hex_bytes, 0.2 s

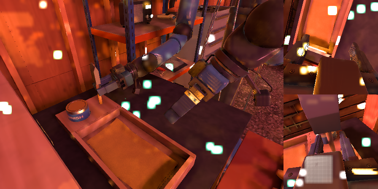R -164 304 496, -84 22 -50, -52 0 86, 40. L 89 241 296, -53 84 11, 56 26 79, 94. Base. Camera 416, -1 56 83, 100 2 0

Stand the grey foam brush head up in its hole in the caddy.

8008037F580080080094480080080080080080000D800800800
